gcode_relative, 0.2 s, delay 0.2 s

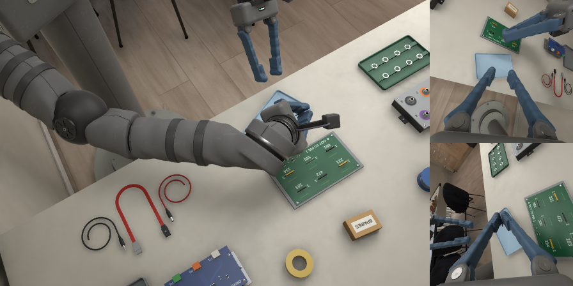R 657 116 114, -8 75 -65, 79 -35 -51, 1. L 538 156 126, 55 -38 -75, -25 -93 28, 30. Camera 811 -296 811, -34 31 -89, 78 61 -9

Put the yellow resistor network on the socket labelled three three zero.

T1 G91 G1 X16.3 Y-10.8 Z-20.6 A-1.1 B-7.9 C-0.2 S0.0
T2 G91 G1 X1.2 Y-0.6 Z0.0
